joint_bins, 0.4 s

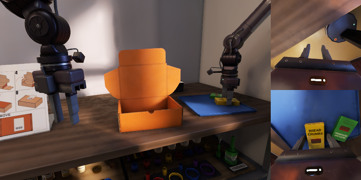R joints 50 66 -102 80 -39 -7 59, 348 -436 25, 0 0 -100, 68 -73 0, 76. L joints 31 69 -63 110 -67 -27 70, 337 308 140, 0 0 -100, -77 -64 0, 40. Torso joints 945. Base. Camera -44 323 293, 84 -48 -26, -50 -86 -5

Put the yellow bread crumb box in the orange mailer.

126 125 128 123 130 129 127 176 128 128 128 128 128 128 128 92 128 128 128 128
